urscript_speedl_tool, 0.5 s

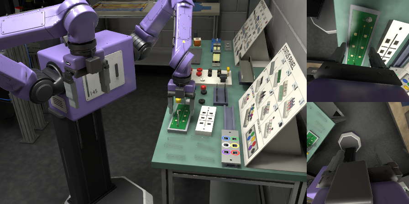R -185 391 745, 0 100 0, -67 0 -74, 94. L 82 631 1046, 0 100 0, 97 0 -24, 70. Camera 672, -2 49 87, 100 4 0

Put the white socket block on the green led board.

speedl(in_tool([0.000, 0.000, 0.000, 0.00, 0.00, 0.00]), a=5) # right
rq_move(0) # right
speedl(in_tool([-0.001, 0.047, -0.099, 0.00, 0.00, 0.01]), a=5) # left
rq_move(66) # left
